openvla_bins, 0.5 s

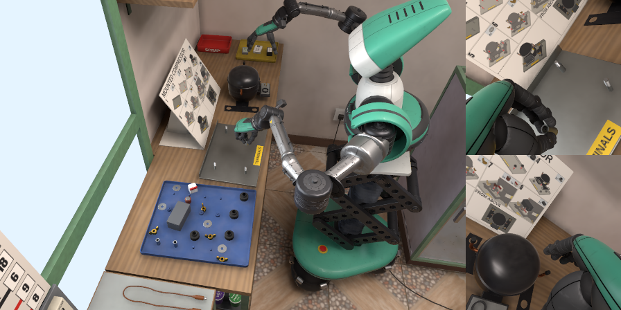R 129 -459 1543, 0 69 73, -97 -18 18, 96, tips 15 -12 123, 21 106 124, 4 106 125, -13 107 122, -28 104 102. L 54 -57 1363, 0 68 73, 80 44 -41, 4, tips 16 -35 125, 24 -54 125, 7 -54 125, -10 -42 58, -22 -41 52. Base. Camera 1848, 0 -69 -73

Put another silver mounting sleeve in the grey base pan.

128 128 128 128 128 128 255 128 128 128 128 128 128 128 128 128 128 128 128 128 128 128 148 83 181 128 128 128 0 128 128 128 128 128 128 128 128 128 128 128 128 128 128 128 128 128 128
